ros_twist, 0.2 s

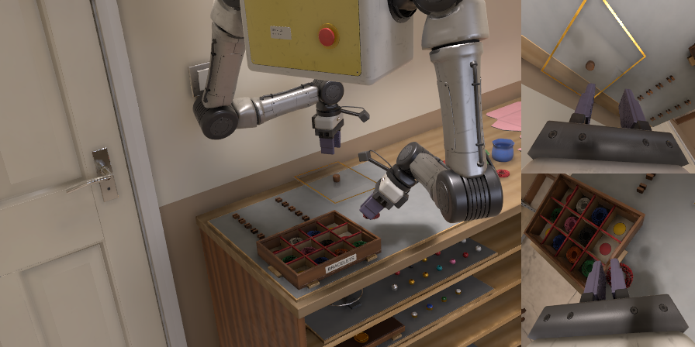R 140 2 95, -37 57 -73, 90 41 -13, 12. L 329 234 150, 0 0 -100, -98 -21 0, 40. Base. Camera -1022 -697 864, 67 60 -43, 63 -77 -11

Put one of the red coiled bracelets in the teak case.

right_twist: {linear: {x: -0.186, y: 0.156, z: -0.010}, angular: {x: -0.05, y: 0.12, z: 0.00}}
right_gripper: {position: 0.007}
left_twist: {linear: {x: 0.000, y: 0.000, z: 0.000}, angular: {x: 0.00, y: 0.00, z: 0.00}}
left_gripper: {position: 0.040}
cmd_vel: {linear: {x: 0.000, y: 0.000}, angular: {z: 0.00}}
